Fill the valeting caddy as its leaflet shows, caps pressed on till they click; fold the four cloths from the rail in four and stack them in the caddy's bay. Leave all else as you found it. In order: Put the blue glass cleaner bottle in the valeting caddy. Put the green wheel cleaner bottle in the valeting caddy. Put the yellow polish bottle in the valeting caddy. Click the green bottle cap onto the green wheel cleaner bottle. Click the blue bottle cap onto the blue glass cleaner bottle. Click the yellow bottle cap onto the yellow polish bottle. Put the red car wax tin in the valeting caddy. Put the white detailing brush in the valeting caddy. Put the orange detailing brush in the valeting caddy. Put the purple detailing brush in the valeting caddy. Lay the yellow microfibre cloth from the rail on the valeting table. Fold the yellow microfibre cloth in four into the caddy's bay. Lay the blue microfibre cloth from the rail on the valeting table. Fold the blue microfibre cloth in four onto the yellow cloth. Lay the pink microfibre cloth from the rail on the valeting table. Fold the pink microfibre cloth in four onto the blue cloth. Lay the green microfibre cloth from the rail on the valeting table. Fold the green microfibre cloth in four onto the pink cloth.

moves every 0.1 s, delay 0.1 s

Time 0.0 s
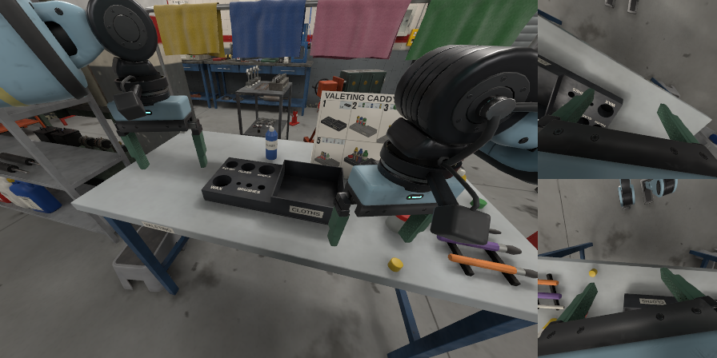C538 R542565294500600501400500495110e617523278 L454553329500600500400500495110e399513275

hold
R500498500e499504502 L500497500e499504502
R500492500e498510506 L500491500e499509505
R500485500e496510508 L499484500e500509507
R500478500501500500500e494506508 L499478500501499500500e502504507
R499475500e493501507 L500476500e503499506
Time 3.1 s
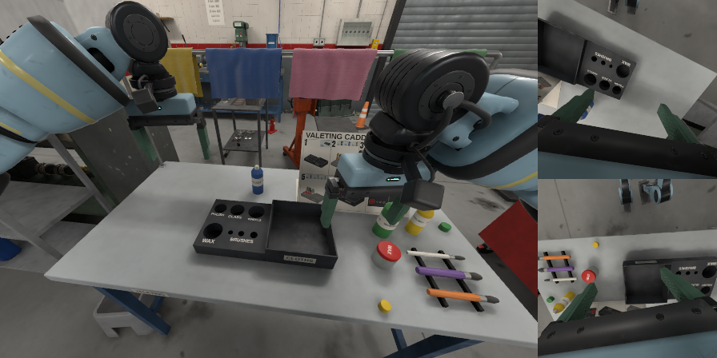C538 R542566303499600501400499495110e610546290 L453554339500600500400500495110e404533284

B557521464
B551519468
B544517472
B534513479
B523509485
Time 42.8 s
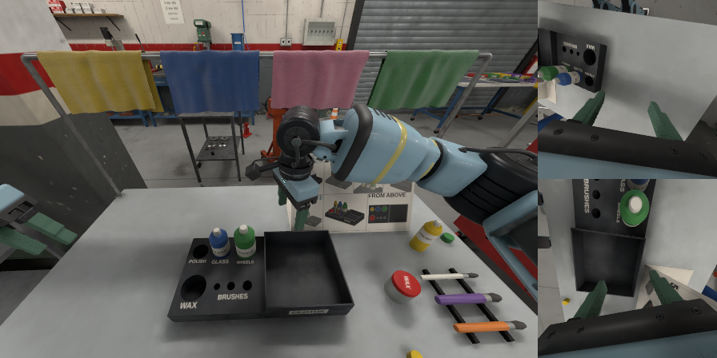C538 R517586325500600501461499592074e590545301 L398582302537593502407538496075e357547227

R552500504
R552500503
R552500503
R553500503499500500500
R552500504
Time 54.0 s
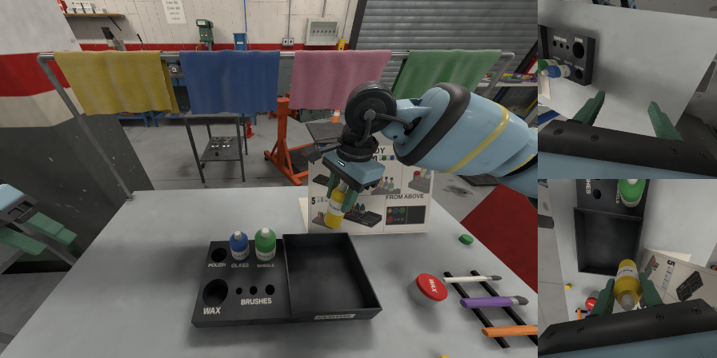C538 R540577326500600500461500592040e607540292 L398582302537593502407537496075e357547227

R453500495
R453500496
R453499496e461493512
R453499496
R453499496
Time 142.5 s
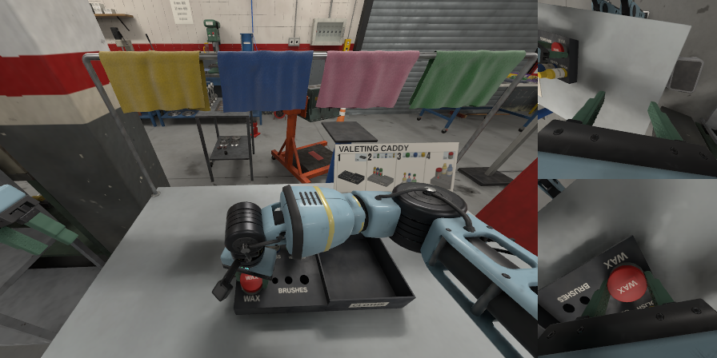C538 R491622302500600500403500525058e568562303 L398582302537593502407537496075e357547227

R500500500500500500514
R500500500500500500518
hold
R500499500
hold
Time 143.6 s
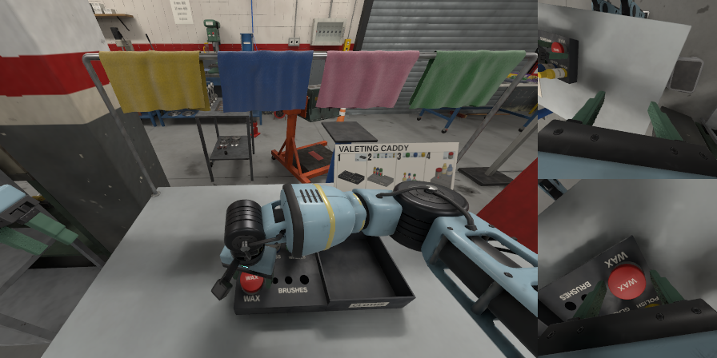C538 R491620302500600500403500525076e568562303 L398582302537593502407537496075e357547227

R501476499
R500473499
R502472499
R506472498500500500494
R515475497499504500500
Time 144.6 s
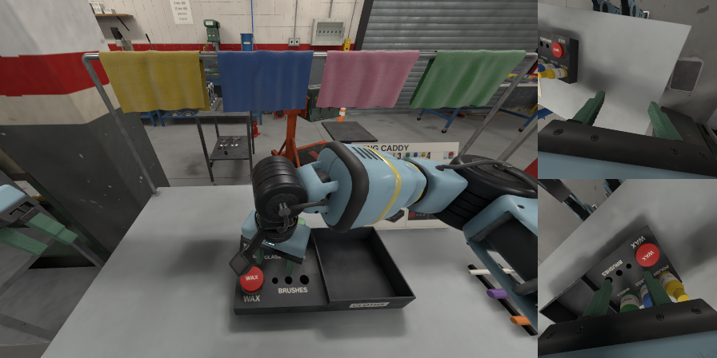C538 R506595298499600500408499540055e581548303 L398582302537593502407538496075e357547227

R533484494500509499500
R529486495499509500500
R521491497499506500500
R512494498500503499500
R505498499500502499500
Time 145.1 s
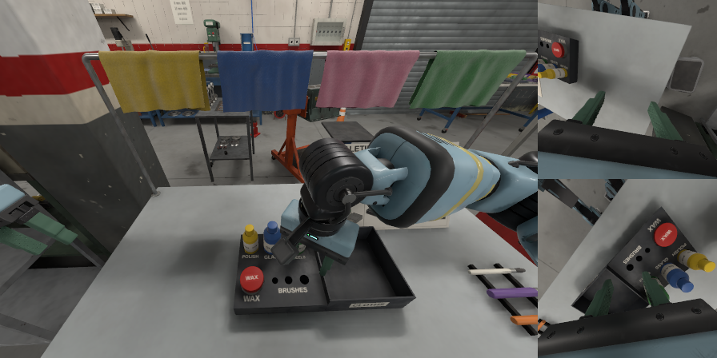C538 R521588296499600500415499553051e597545298 L398582302537593502407537496075e357547227

hold
R500500500
hold
hold
B499496500
B497490500
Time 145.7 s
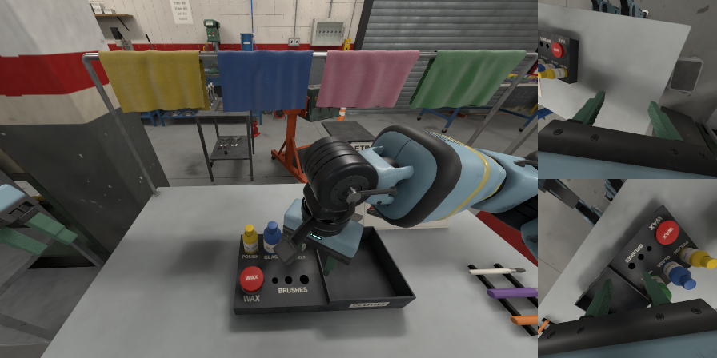C538 R522588296500600500416500554051e599544297 L398582302537593502407537496075e357547227

B495482500
B493476499
B492471499
B491468499
B490466499
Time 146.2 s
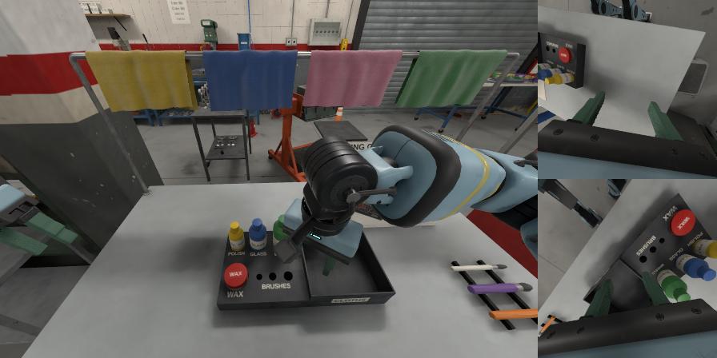C538 R522588296500600500416500554051e597544298 L398582302537593502407538496075e355547227

B491467499
B492470500
B493475500
B494480500
B496486499
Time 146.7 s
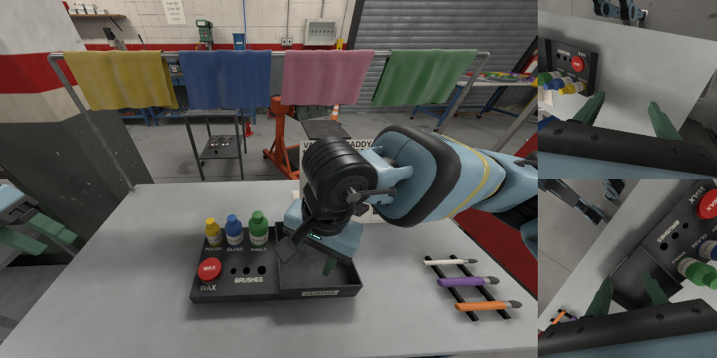C538 R522588296500600500416500554051e597544298 L398582302537593502407537496075e355547227

hold
hold
hold
hold
hold
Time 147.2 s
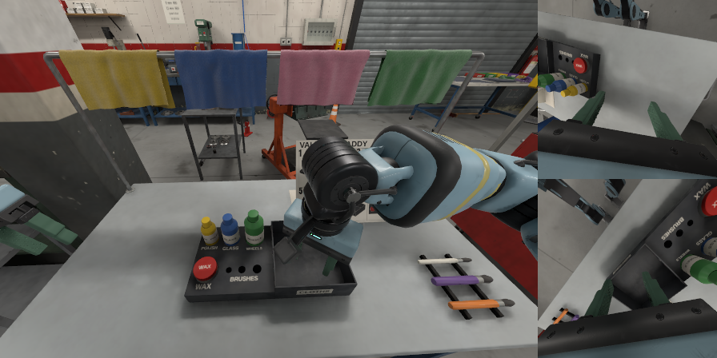C538 R522588296500600500416500554051e599544297 L398582302537593502407538496075e357547227

hold
hold
hold
R505501501499501501500
R512501502499503502497
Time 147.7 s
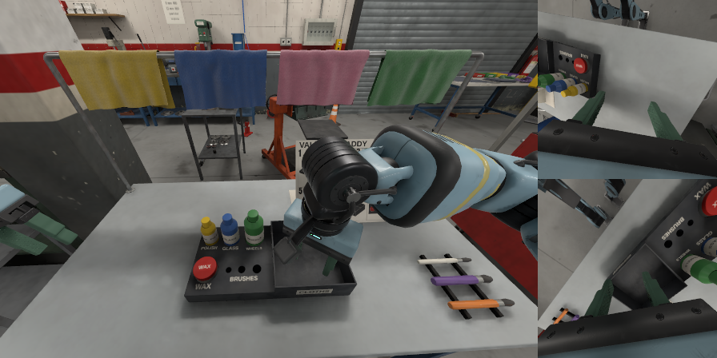C538 R522588296500600500416500554051e599544297 L398582302537593502407537496075e357547227

R523502504498506503500
R533503506497509505500
R541504508495510506500
R546505509495512507497
R548505509495513507500
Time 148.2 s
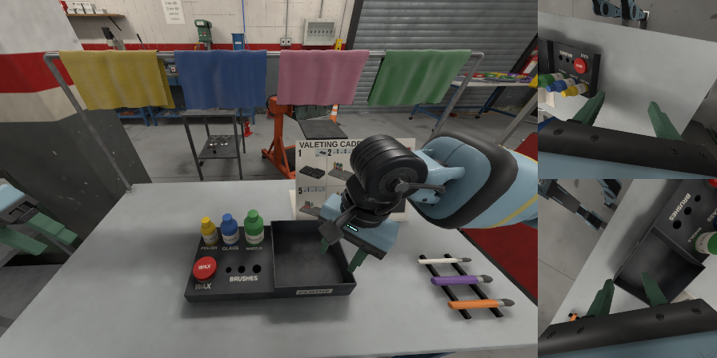C538 R538589299491599495424497565045e615548288 L398582302537593502407538496075e357547227

R549505509495512507500
R548504510495512507500e537501455
R548505510495513507497
R549505510494513507500
R549505510494512507500
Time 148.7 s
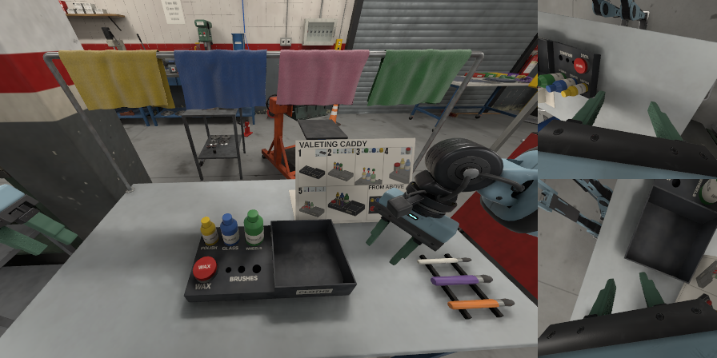C538 R565592304475596489443495582042e636550264 L398582302537593502407538496075e357547227

R548504510495512506500
R548504510495513506496
R548505510495513507500
R548505510495513507500
R544506510495512507500
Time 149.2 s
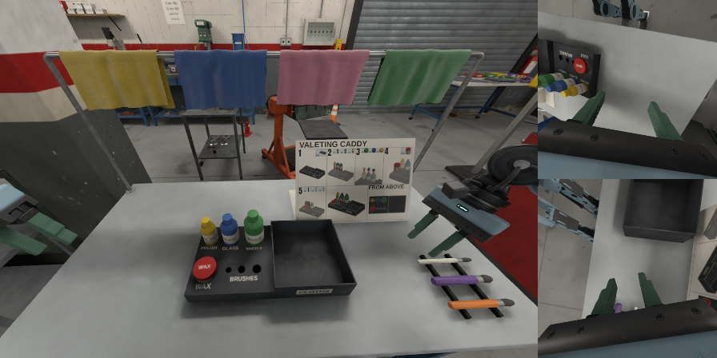C538 R591594309460591487464497593038e644551247 L398582302537593502407538496075e357547227

R541508510495512506500
R538512509497510506500
R537516509498508506500
R535520509499506505500
R532522509499506505500
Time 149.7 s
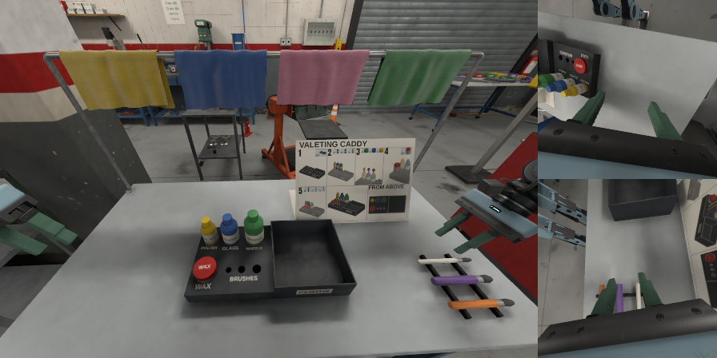C538 R613600315447584490482500598038e646551243 L398582302537593502407537496075e357547227

R530523508499506505500
R529523508500506505500e497504510
R526521507500505505500
R522516506500504504500
R515513504499503503500
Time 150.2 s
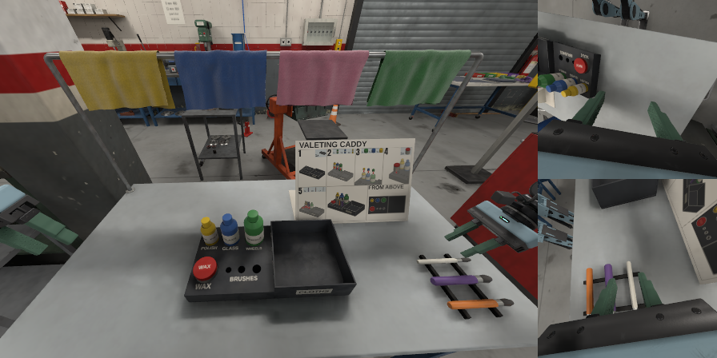C538 R628612319438578495492500600038e644555247 L398582302537593502407537496075e357547227

R510507503
R504503502500501500500
R501501500
hold
hold
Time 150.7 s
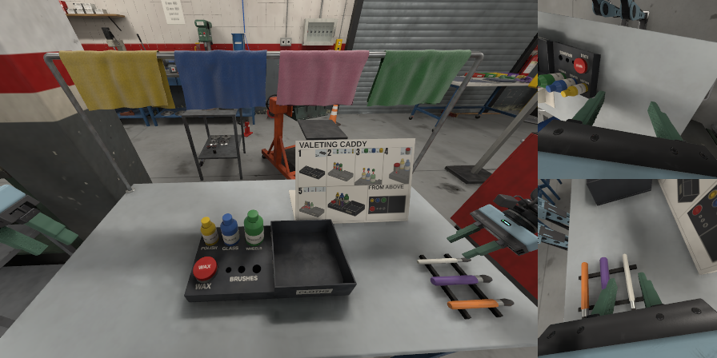C538 R631615320436577496495500600038e643557250 L398582302537593502407537496075e357547227

R500502500
R501505500500500500497
R501509500
R500513500
R500517499
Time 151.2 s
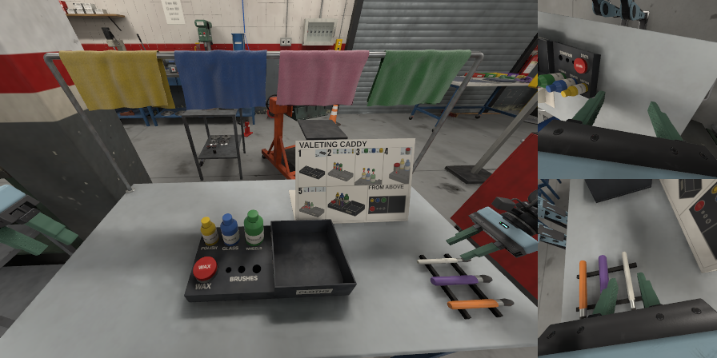C538 R632618320436577497495500600035e643557251 L398582302537593502407537496075e357547227

R501519499500501500500
R501520499
R501520498500500500497
R501518499500500500500
R501515500
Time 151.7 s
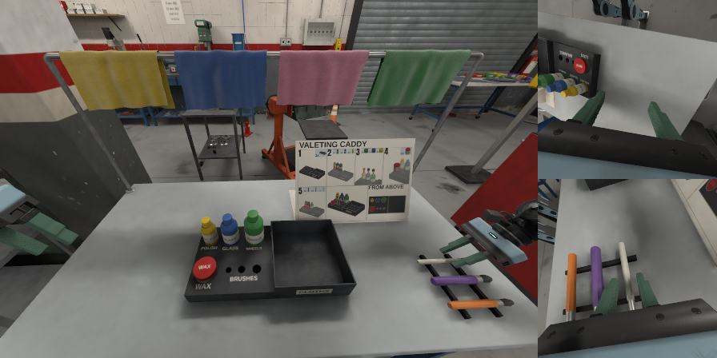C538 R632628319436576497495500600032e641561252 L398582302537593502407537496075e357547227

R500510499
R500506499
R500503500
hold
hold
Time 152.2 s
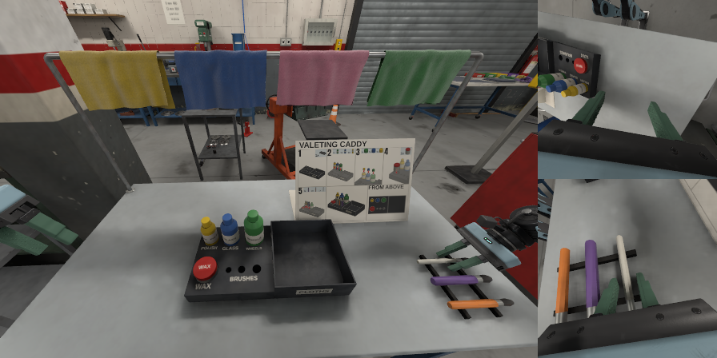C538 R632632319436577497496500600032e640563254 L398582302537593502407537496075e357547227

hold
R500500500500500500494
hold
R500500500500500500494
hold
R500500500500500500494
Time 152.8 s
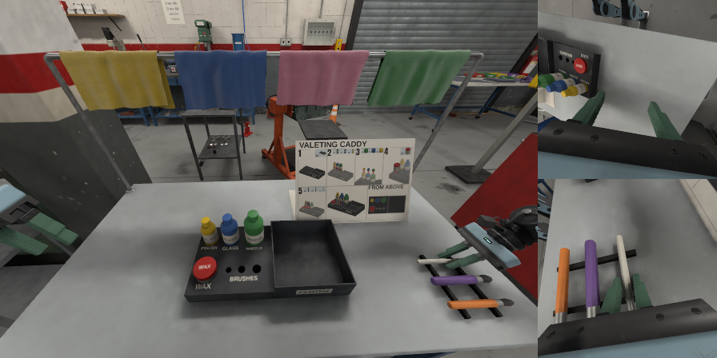C538 R632632319436577497496500600020e640563254 L398582302537593502407537496075e357547227

hold
R500500500500500500495
hold
hold
hold
R500500500500500500496
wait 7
R500498500
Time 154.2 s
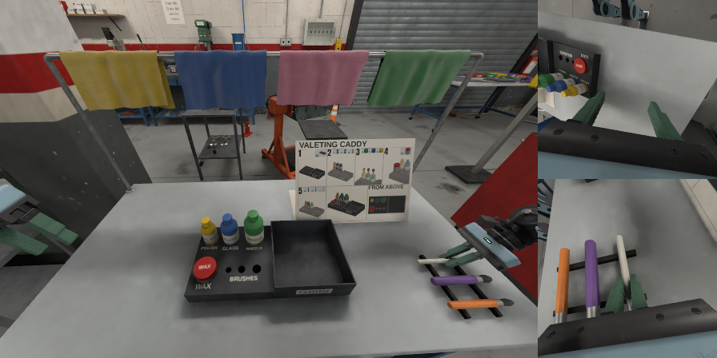C538 R632632319436577497496500600012e640563254 L398582302537593502407537496075e357547227

R500496500
R500492500
R500489500
R500483500
R498478499
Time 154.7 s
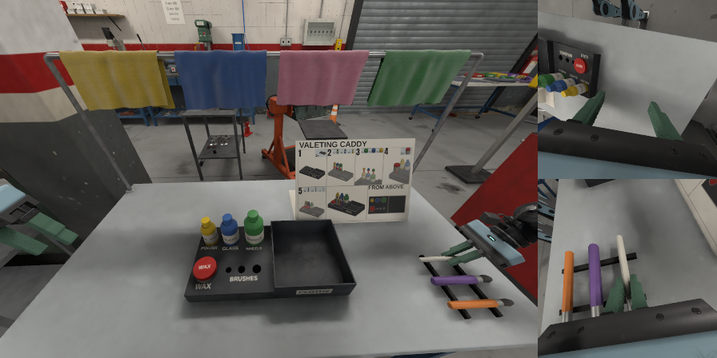C538 R632628319436577497496500600012e641562253 L398582302537593502407537496075e357547227

R495471499
R493465499
R491462498
R489463498
R486470498502497498500
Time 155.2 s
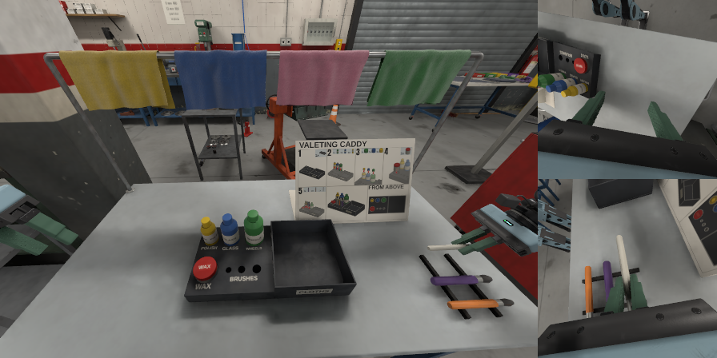C538 R629611318436577497496500600012e644556247 L398582302537593502407537496075e357547227

R482478497503493496500
R477486497505490493500
R474491497506488492500
R473494496506487492500
R472494496506486491500
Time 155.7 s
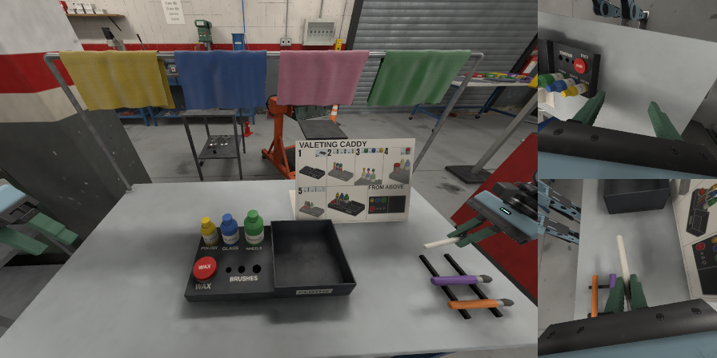C538 R617602317446584494479493598012e646552243 L398582302537593502407537496075e357547227

R471494497507486491500
R471494497507487491500
R472494496506487491500
R472494497506487491500e498496509
R472494497506487492500
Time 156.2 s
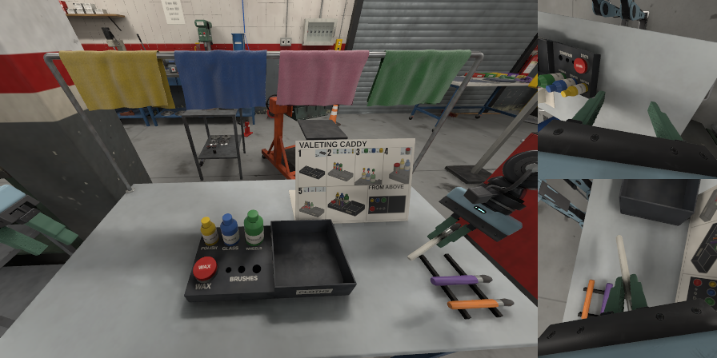C538 R602598315463593494454488588012e645551244 L398582302537593502407537496075e357547227

R471494497506487492500
R471494497506487491500
R472493498507487491500
R472493498507486491500
R472494497506486491500
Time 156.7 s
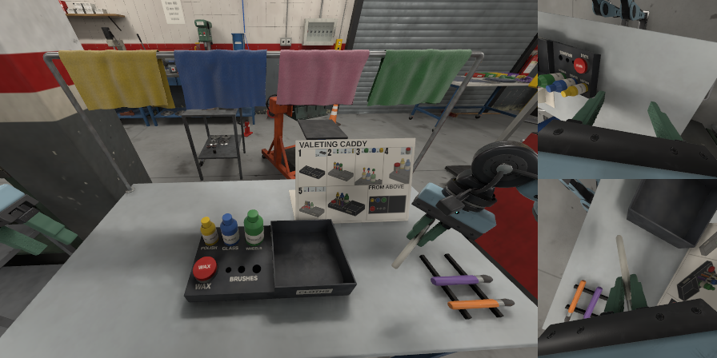C538 R587595313480598499432488573012e643550251 L398582302537593502407537496075e357547227

R471494498506487491500
R471493498506487491500
R471493498507487491500
R471493498507487491500
R471493498506487491500
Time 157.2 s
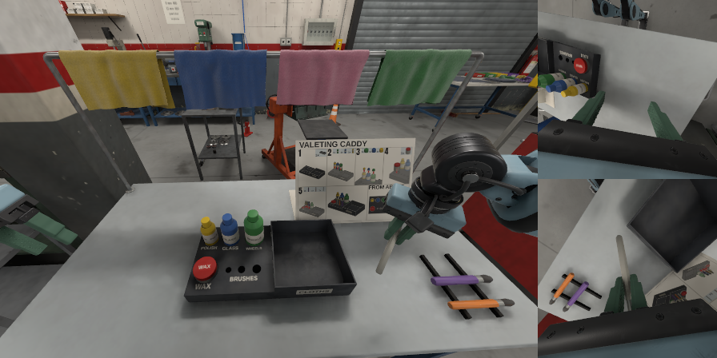C538 R571591312497600508415493552012e637550264 L398582302537593502407537496075e357547227

R471494498506487492500e479495528
R469496499507486495500e480493524
R466498500508486498500
R464499500509486501500
R463500499509486502500
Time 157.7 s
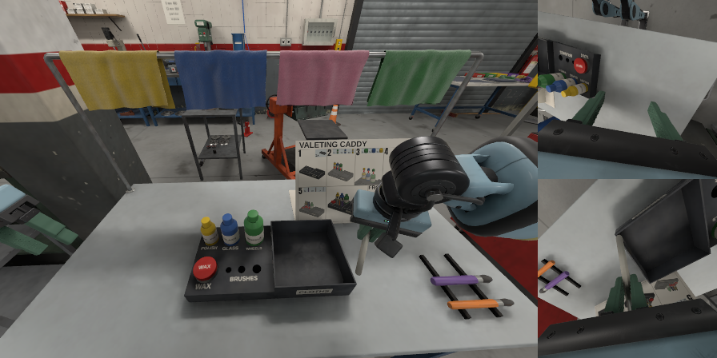C538 R554589311504597522404497529012e626548278 L398582302537593502407537496075e357547227

R463500500509485503500
R463500500509485503500
R463501499509485502500
R462501499509485502500
R462500500509485503500
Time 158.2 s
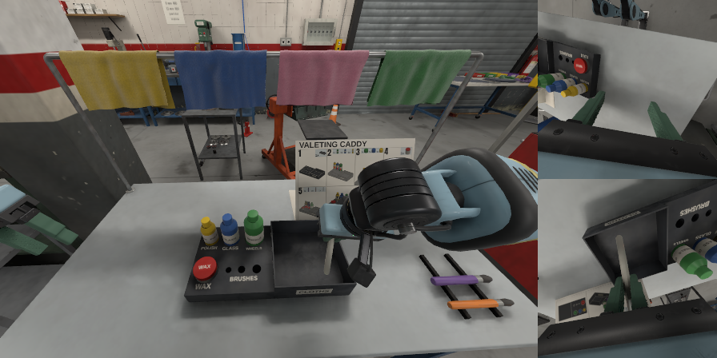C538 R534589311492592538400491501012e616550287 L398582302537593502407537496075e357547227

R462500500509485503500e477501514
R462500499509486502500
R462500498509486502500
R462500498509485503500
R462500499509485503500
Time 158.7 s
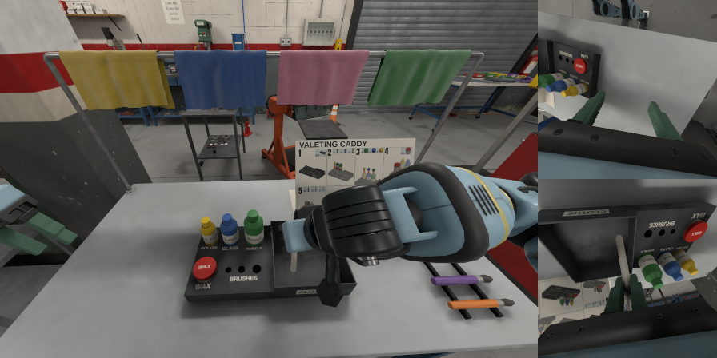C538 R513589310476584548405489472012e603552295 L398582302537593502407537496075e357547227

R462499499509486503500
R462499498509486502500
R462499498509485502500
R462500498509485502500
R462500498509485503500
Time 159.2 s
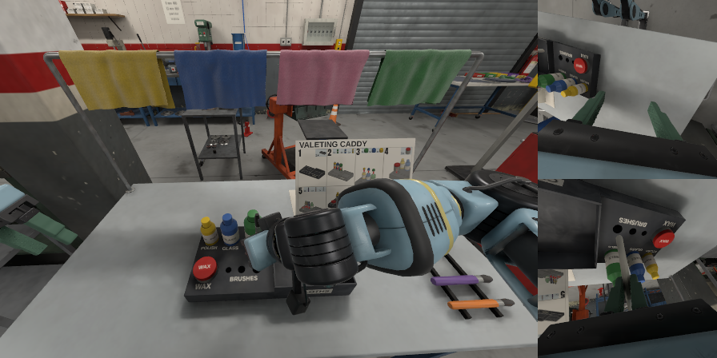C538 R493589310459575553416493446012e591554300 L398582302537593502407537496075e357547227

R463500497509485503500
R466501497509486502500
R472503498508488502500
R482511498504492502500
R491518499
